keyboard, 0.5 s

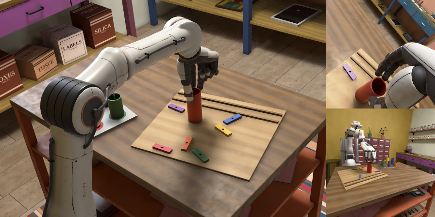R 20 780 1202, 0 100 -1, 30 1 95, 53, tips 22 29 176, 33 103 178, 9 104 178, -14 57 94, -30 56 85. Base. Camera 902, -6 57 82, 100 10 0

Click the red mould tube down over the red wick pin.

> f7 x2 thumb 0 2 0 index 0 -2 0 middle 0 -3 0
